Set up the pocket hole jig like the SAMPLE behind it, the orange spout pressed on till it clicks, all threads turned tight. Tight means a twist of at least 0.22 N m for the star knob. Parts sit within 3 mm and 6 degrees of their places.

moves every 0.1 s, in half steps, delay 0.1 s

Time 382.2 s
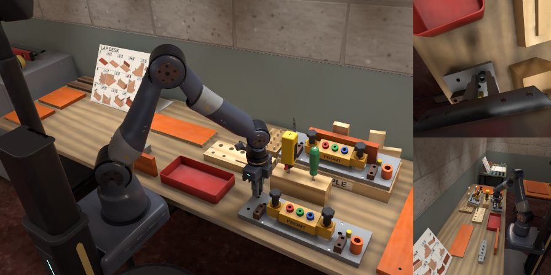C533 R519716487500600500559500581020e461595484

hold
hold
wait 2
R500510500499500498500
R500518500498498496500
R500516500
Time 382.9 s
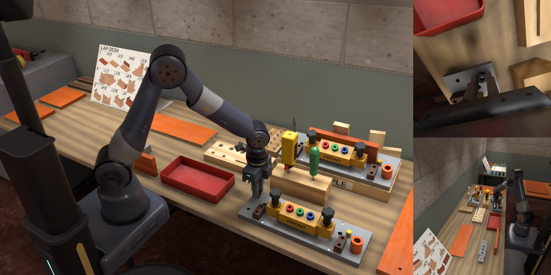C533 R519718487501600499559500581020e461596484

R499510498
R499506498
R500504500
hold
hold
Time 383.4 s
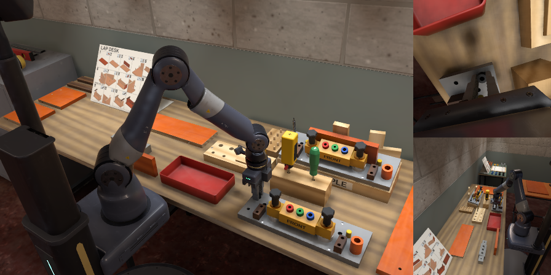C533 R519719487501600499558500581020e463597484

hold
hold
hold
R500500500500500500511
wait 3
R497488499
